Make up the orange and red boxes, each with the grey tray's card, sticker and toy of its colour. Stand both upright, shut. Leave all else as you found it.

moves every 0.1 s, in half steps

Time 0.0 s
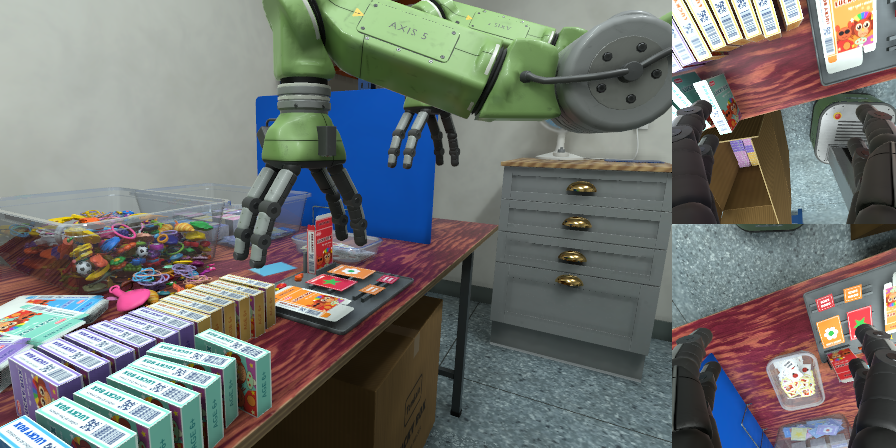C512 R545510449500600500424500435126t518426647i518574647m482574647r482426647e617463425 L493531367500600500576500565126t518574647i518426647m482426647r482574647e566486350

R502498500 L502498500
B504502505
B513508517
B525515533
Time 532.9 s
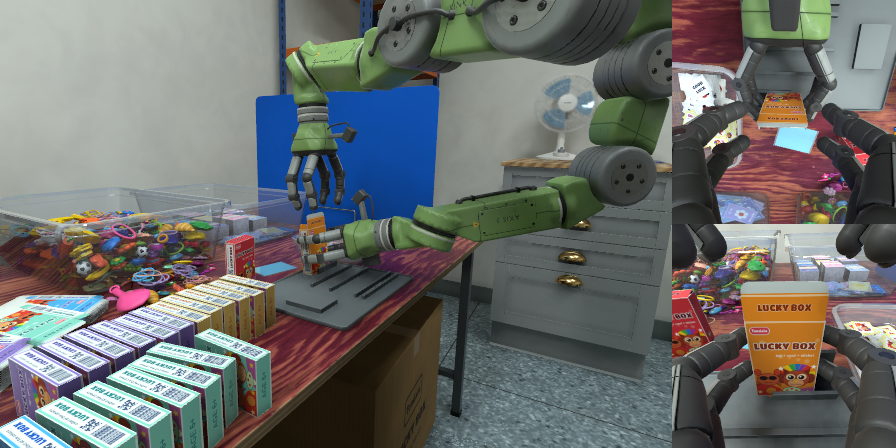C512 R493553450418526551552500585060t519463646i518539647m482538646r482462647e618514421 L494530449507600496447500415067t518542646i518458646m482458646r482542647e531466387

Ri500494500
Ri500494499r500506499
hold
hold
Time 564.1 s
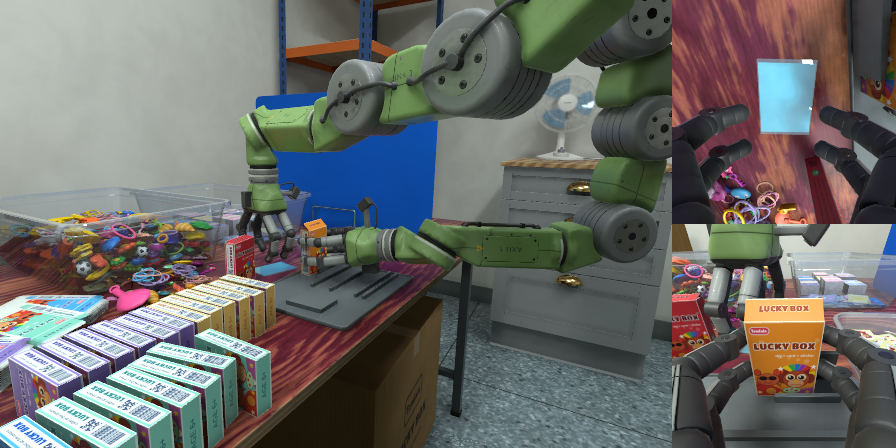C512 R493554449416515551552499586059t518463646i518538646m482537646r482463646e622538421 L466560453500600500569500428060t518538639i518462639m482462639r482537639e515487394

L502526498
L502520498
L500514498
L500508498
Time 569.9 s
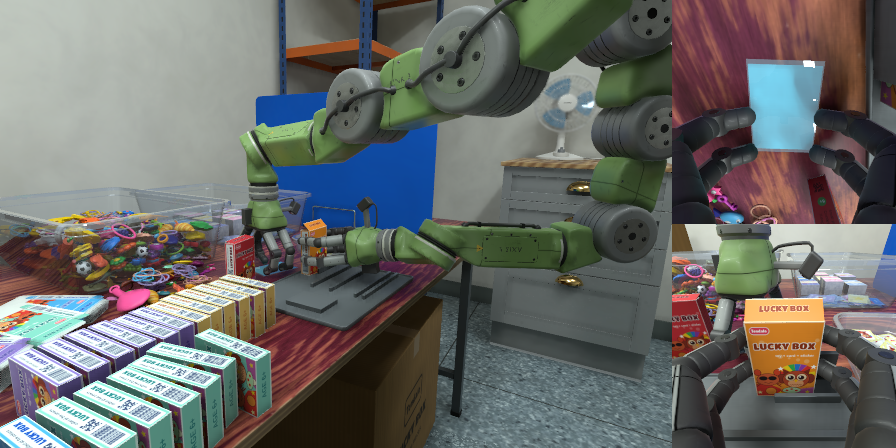C512 R493554449416515551552499586059t518463646i518538646m482537646r482463646e622538421 L466568453500600501569500428049t518533632i518468633m482467633r482533633e514489394

L502492498t500502502
L502494498
hold
hold
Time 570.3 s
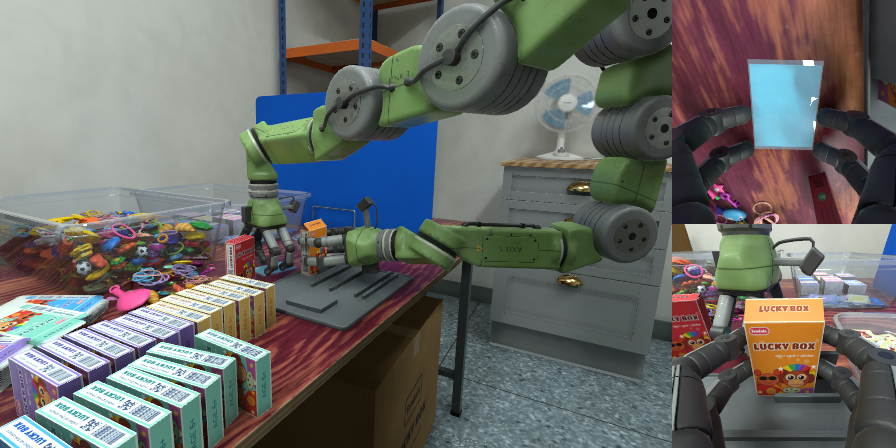C512 R493554449416515551552499586059t518463646i518538646m482537646r482463646e622538421 L466567453500600500568500427054t518535634i518464636m482464636r482536636e514489394

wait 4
L502500498
L502504498
L502504498
L502504498
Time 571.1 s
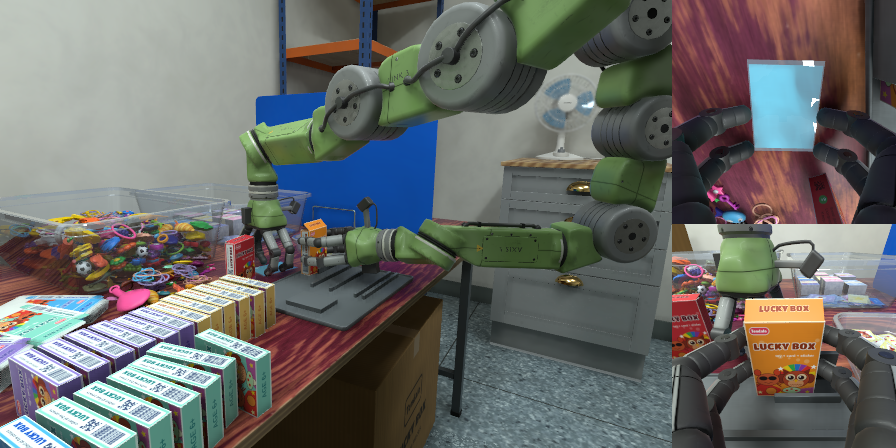C512 R493554449416515551552499586059t518463646i518538646m482537646r482463646e622538421 L466567453500600500568500427054t518535634i518464636m482465636r482536636e514489395

hold
L502504496
hold
hold
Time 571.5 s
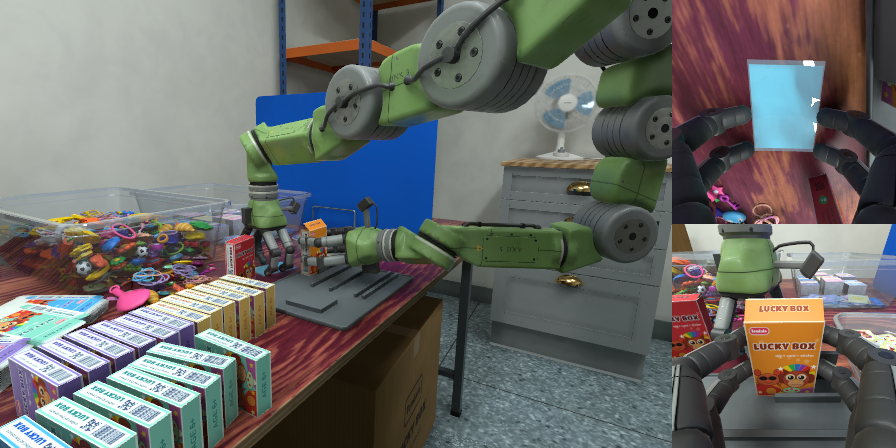C512 R493554449416515551552499586059t518463646i518538646m482537646r482463646e622538421 L466567453500600500568500427054t518535634i518464636m482465635r482536635e514489395

L502506496500500502500m500499500
L504506496498500504500
hold
Lt500501501
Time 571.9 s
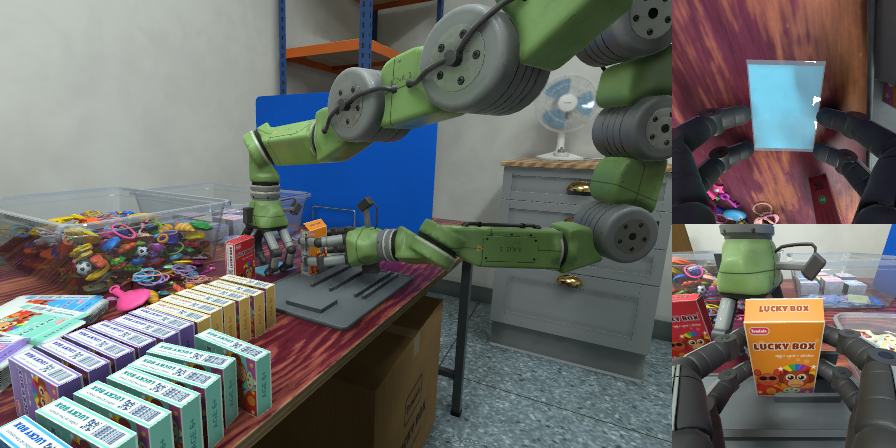C512 R493554449416515551552499586059t518463646i518538646m482537646r482463646e622538421 L466568453498600500568501427054t518534634i518464635m482464635r482536635e515489395

hold
Lr500499501
L502506496t500499498i500503496m500503496r500496496
Lt500496496i500505495m500505495r500495495
L502506498500500498500i500505496m500505496r500495496
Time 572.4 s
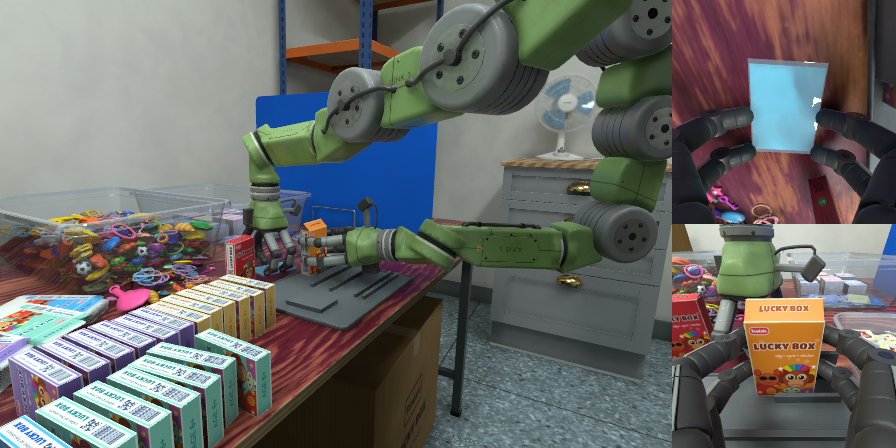C512 R493554449416515551552499586059t518463646i518538646m482537646r482463646e622538421 L466568453499600499568500427051t518533632i518467632m482468632r482532631e515489395

Lt500497499i500500499m500503498r500501500
L502502498t500499503i500504500m500502500r500498500
Lt500497503i500507500m500504500r500496500
Lt500497502i500507499
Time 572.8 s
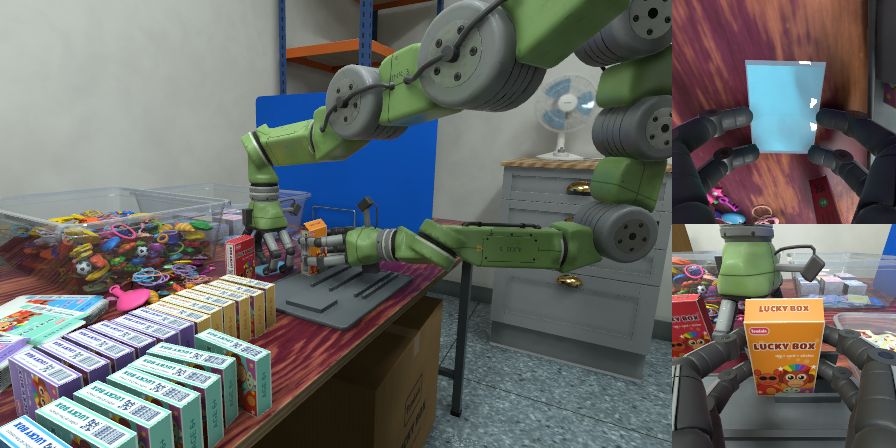C512 R493553449416515551552499586059t518463646i518538646m482537646r482463646e622538421 L466568453500600500568500427051t518534634i518467632m482471631r482529631e514488395

Lt500495497i500509497m500505498r500495498
Li500509496r500496498
hold
hold
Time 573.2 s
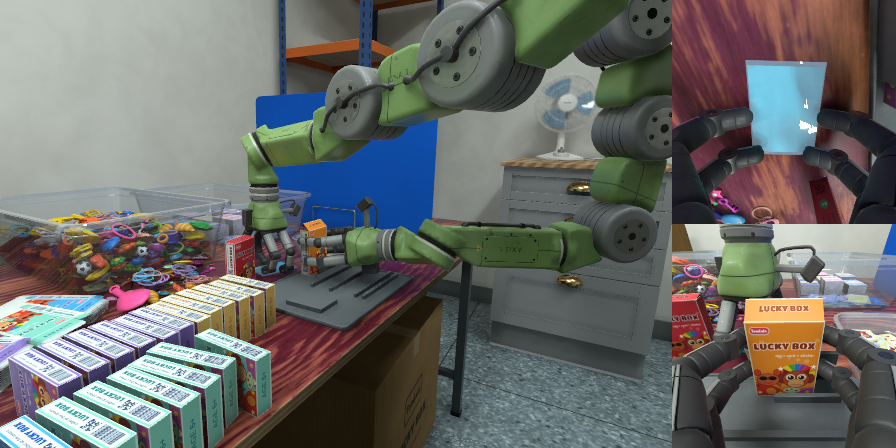C512 R493554449416515551552499586059t518463646i518538646m482537646r482463646e622538421 L466568453500600500568500427052t518534632i518467631m482475629r482525629e514489395

hold
L502500496
L502498496
L502494498
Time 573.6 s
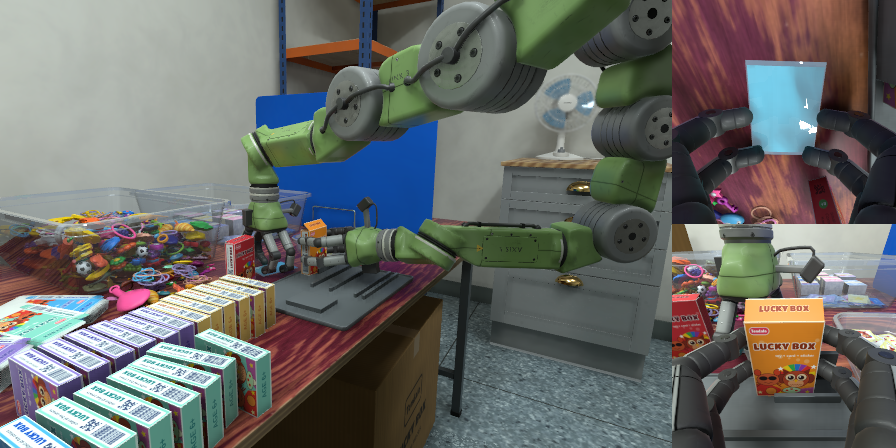C512 R493554449416515551552499586059t518463646i518538646m482537646r482463646e622538421 L466568453500600499568500427052t518534632i518467631m482475629r482525629e514489395

L502492498
L502490498
L502490498
Le500508498
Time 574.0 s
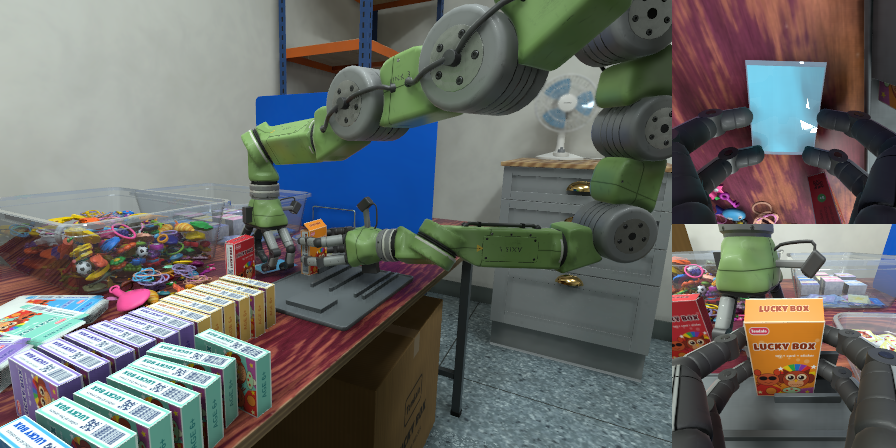C512 R493554449416515551552499586059t518463646i518538646m482537646r482463646e622538421 L466567453499600500568500427052t518534632i518467631m482475629r482525629e515489395

hold
hold
hold
hold
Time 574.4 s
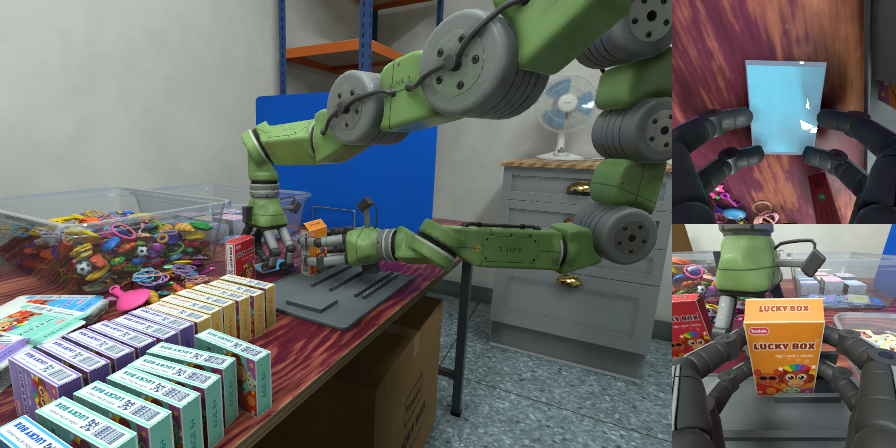C512 R493554449416515551552499586059t518463646i518538646m482537646r482463646e622538421 L466567453499600499568500427052t518534632i518467631m482475629r482525629e515490394

hold
L500492498
L500484498
L500474500
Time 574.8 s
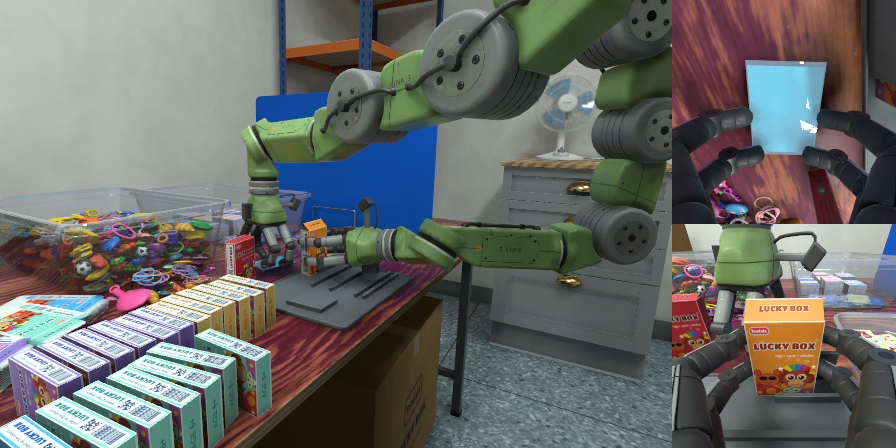C512 R493554449416515551552499586059t518463646i518538646m482537646r482463646e622538421 L466565453499600499568500427052t518534632i518467631m482475629r482525629e515490394

L500468500
L500458500
L500452500
L502442498
